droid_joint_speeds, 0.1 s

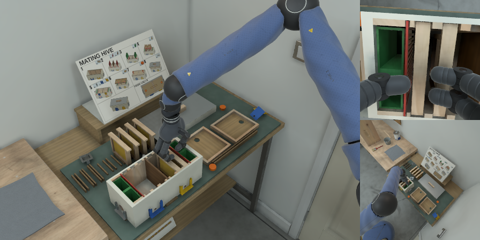R joints 7 128 -47 104 -47 28 83, 377 -877 155, -2 1 -100, 97 24 -2, 23, tips 0 -23 158, 15 22 161, -15 22 161. Torso joints 623. Base. Camera 818 -18 1189, -36 -65 -66, -87 49 -1

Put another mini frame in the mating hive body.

[-0.10, 0.04, 0.13, -0.20, -0.08, 0.19, -0.10, 0.85, 0.000, 0.000, 0.000, 0.000, 0.000, 0.000, 0.000, 0.000, 0.000, -0.001, 0.000, 0.000, 0.00]
